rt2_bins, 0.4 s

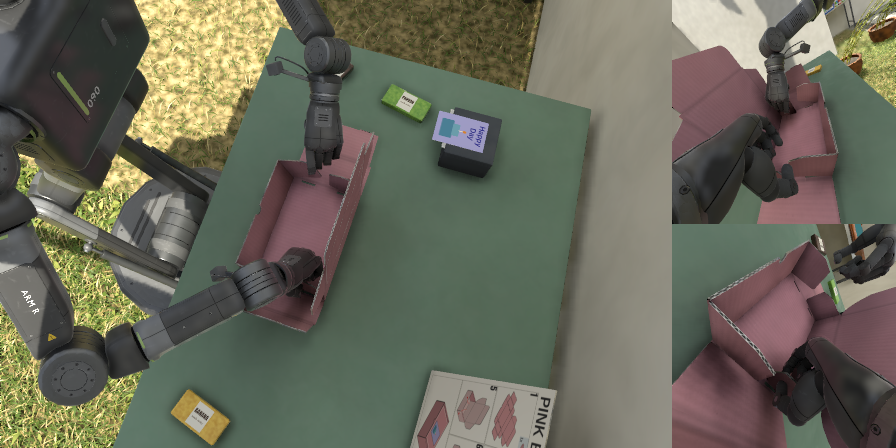R 442 -146 33, 36 -17 -92, 3 99 -17, 0, tips 19 35 107, 20 49 108, 6 46 62, -10 43 56, -22 42 51. L 380 91 98, -1 -29 -96, -30 91 -28, 18, tips 17 -24 106, 17 -70 108, 6 -44 74, -10 -40 66, -21 -39 60. Base. Camera 544 -383 1153, -7 32 -94, 96 29 3

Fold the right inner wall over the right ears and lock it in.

0 128 128 128 128 128 128 255 128 128 128 128 128 128 128 128 128 128 128 128 128 128 128 129 128 103 128 128 128 231 128 128 128 128 132 128 128 128 128 128 128 128 128 128 128 128 128 128
